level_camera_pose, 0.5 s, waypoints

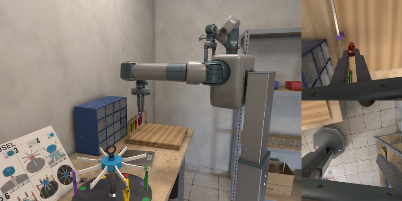R 468 23 1648, 0 100 0, 63 0 78, 128. L -74 362 1465, 0 100 0, 95 0 -30, 15. Base. Camera 571, 0 19 98, 100 0 0
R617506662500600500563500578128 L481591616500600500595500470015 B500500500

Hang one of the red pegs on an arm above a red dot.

L485572604500600500595500470000
